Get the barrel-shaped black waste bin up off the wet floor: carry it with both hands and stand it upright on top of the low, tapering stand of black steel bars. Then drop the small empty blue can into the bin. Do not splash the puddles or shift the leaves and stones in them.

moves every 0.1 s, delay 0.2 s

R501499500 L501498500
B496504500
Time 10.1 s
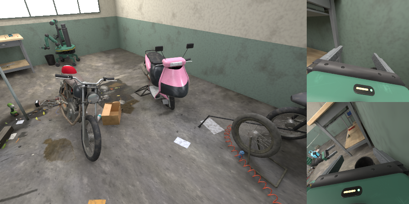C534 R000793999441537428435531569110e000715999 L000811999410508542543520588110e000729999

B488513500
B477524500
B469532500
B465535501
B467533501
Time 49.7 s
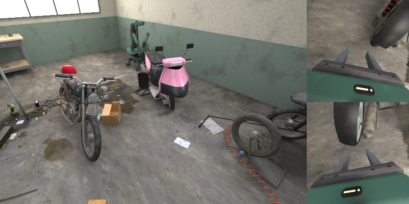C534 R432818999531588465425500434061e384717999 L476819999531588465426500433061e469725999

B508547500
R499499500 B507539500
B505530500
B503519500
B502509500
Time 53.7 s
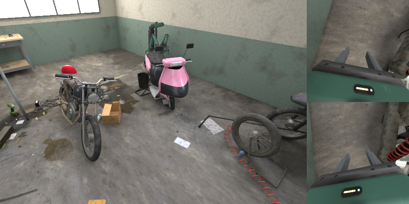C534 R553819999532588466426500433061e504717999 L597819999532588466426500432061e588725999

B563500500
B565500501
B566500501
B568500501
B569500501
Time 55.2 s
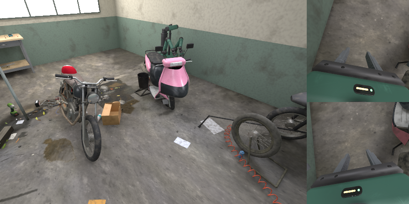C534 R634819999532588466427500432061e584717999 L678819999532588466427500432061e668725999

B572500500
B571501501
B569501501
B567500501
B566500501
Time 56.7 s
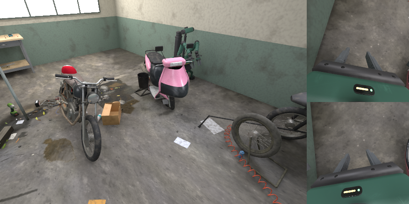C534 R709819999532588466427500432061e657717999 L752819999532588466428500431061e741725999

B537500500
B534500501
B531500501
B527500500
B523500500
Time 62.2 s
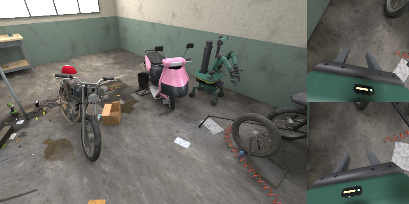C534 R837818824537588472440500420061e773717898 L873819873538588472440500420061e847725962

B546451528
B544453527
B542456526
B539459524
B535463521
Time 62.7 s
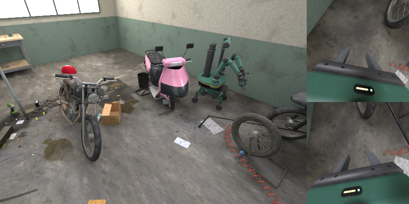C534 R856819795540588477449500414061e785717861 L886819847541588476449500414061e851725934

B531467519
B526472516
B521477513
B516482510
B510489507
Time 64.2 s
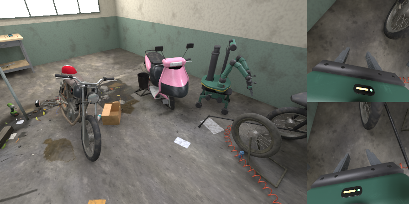C534 R871818773542588480457500410061e794717832 L897819827542588480457500410061e854725910

B484451512
B482445513
B481442513
B480441514
B481443514
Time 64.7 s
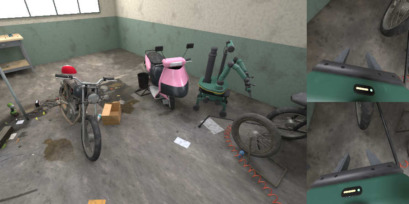C534 R856819755543588482461500408061e777717811 L879819810543588482461500408061e833725891

B482446513
B484452511
B486459509
B490469507
B493480505
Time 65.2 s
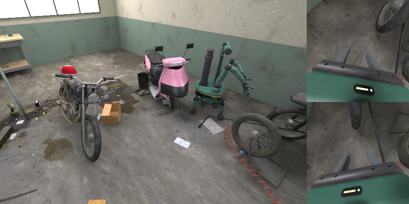C534 R842819736544588484465501406061e760717789 L862819792544588484466500406061e812725871

B497490502
B499492504
B498481510
B496466516
B495453522
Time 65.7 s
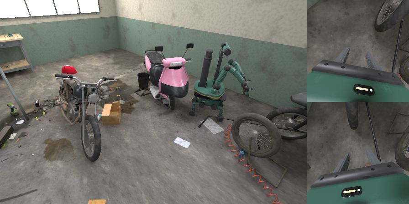C534 R840818732544588484468499405061e756717781 L859819789544588485468499405061e806725866

B495446526
B495446526
B495451524
B495461520
B497474514
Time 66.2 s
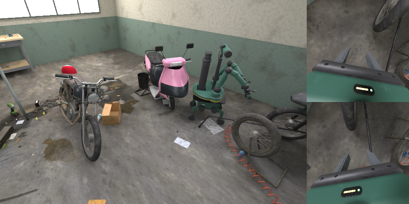C534 R838819714545588489476501403061e751717757 L852819773546588489477500403061e793725845

B499489506
hold
hold
hold
hold
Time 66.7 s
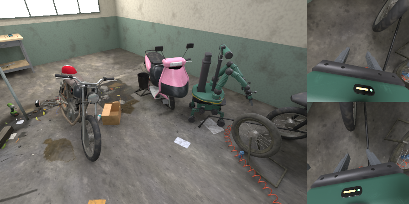C534 R838818712546588490479500402061e749717751 L850819770546588490479500402061e789725841

R499499500 B500500500
R500502501e501504500 L500502501e501504500
R500509501e501511500 L500509501e501511500
R500517500e501518500 L499517501e501518500
R499522500e502522500 L499523500e501522499
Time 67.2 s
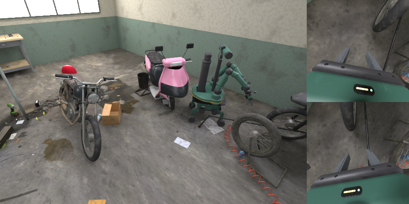C534 R838821711546588490479500402061e750719751 L850821770546588490479500402061e790727841

R500525501e503523500 L500526500e502523498
R500522501e502522500 L500522500e501522499
R499520500e501521500 L499520501e501521500
R499517501e500520500 L499517501e500520501
R500518501e501520500 L500519501e501521500
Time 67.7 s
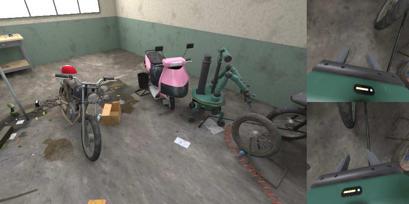C534 R838835711546588490479500402061e751730751 L850835770546588490479500402061e790739840

R500518501e500520500 L500518500e500521500
R500517500e499521500 L500517500e500521500
R499512500e496520500 L499512501e498519502
R499505501e497512501 L499505501e498511501
hold
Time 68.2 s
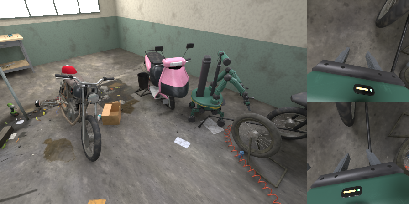C534 R838844711546588490479500402061e750741751 L850844770546588490479500402061e790750841

R500498500
hold
hold
R483500497502501502500
R465502493505501505503
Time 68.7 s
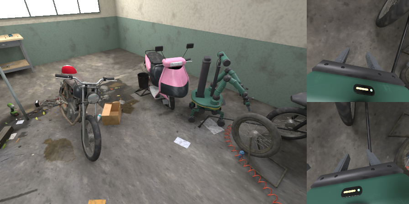C534 R838844711546588490479500402061e750742751 L850844770546588490479500402061e789750841

R453502491507502506500
R449503490508502507500 L500499500
R447505488508502508500
R446507487507503508500
R446507486507503507500
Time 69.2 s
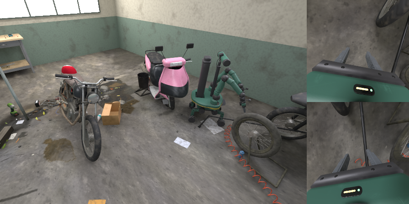C534 R812846705535594501474510404064e740740749 L850844770546588490479500402061e790750841

R447508486507503507503
R448510484506504507500
R449512483506504507500
R451513481505504506500
R452515479504505506503
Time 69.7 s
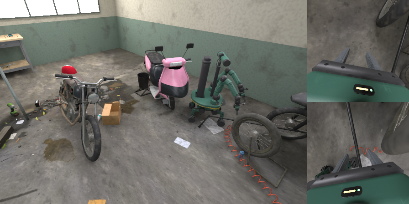C534 R785852697525596510466519408067e738740747 L850844770546588490479500402061e790751841

R454518476503505505500
R457520473503505504500
R461522470501506503500
R466524467499507502504
R472526464498507501500
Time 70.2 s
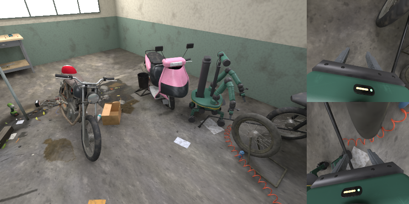C534 R764862685520597514457521412070e751745735 L850844770546588490479500402061e789750841

R478528462497507500500
R485529459495508498500
R492529456493508497500
R499528454492508497500
R505527453491508496500
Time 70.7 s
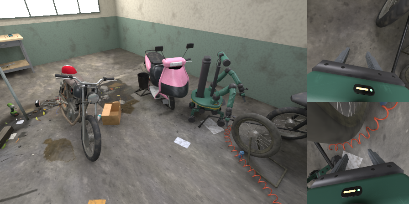C534 R753880661524597504445517418074e758758713 L850844770546588490479500402061e789750841

R510526453490508495500
R515525453489508495500
R520523454489508495500
R522522454489508494500
R525520454488508494500
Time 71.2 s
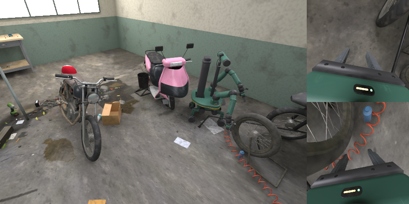C534 R760894636531594485435510425074e758772698 L850844770546588490479500402061e789750841

R527519455488507494500
R529518456488507494500
R530517456488507493500
R531514458488507493500e503530487
R531512460489506494500
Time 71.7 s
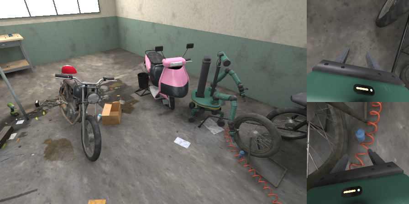C534 R772905615537586466427504432074e757786688 L850844770546588490479500402061e789750841

R530511464490505495500
R525508470491505495500
R516503482494503497500
hold
hold
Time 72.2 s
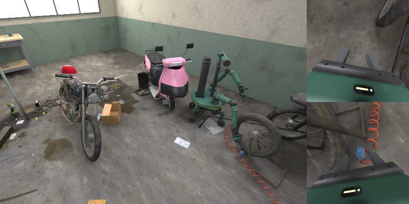C534 R784912598540577451422500438074e759800684 L850844770546588490479500402061e789750841

hold
hold
hold
R501497499
R501496499
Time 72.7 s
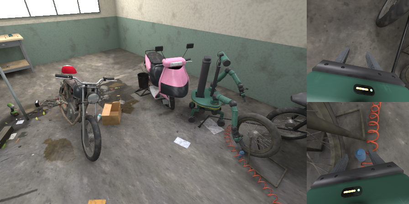C534 R785912598540577450422500438074e759800684 L850844770546588490479500402061e789750841

hold
R500497500
hold
hold
R502512496
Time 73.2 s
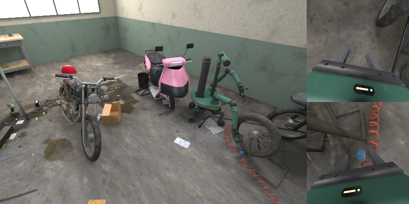C534 R785911598540577450422500438074e759800684 L850844770546588490479500402061e789750841

R504527491
R505532489
R505527489499501500495
R506523490
R507520491499500499494
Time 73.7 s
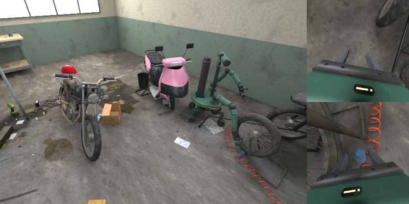C534 R788925593539577450421500438069e758814682 L850844770546588490479500402061e789750841

R507515491
R506512492
R503506496
hold
hold
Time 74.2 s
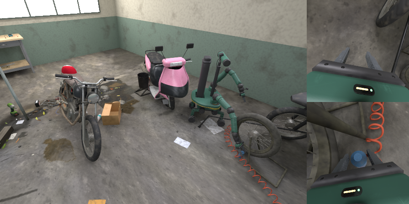C534 R790932589540576449421500438066e757827682 L850844770546588490479500402061e789750841

hold
hold
R500499500500500500493
hold
hold
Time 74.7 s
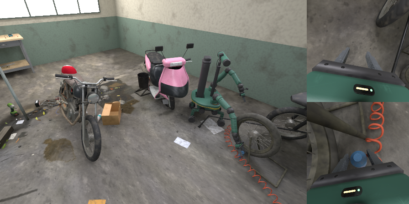C534 R790932589540576449421500438059e757828682 L850844770546588490479500402061e789750841

R500498501500500500493
hold
R500498501500500500493
hold
hold
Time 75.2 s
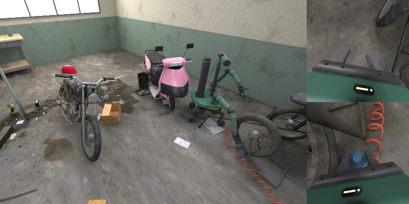C534 R790932589540576449421500438050e757827682 L850844770546588490479500402061e789750841

hold
R500498500500500500493
R500498500500500500504
hold
hold
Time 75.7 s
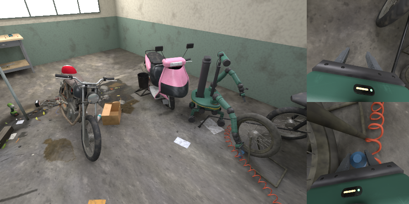C534 R791932589540576449421500438050e757828682 L850844770546588490479500402061e789750841

hold
hold
hold
hold
hold
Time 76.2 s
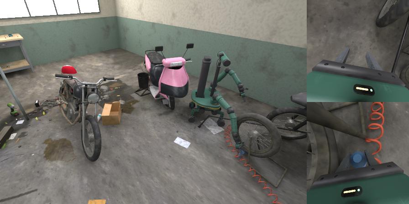C534 R791932589540576449421500438050e757828682 L850844770546588490479500402061e789750841

R498499500
hold
hold
hold
R498489502
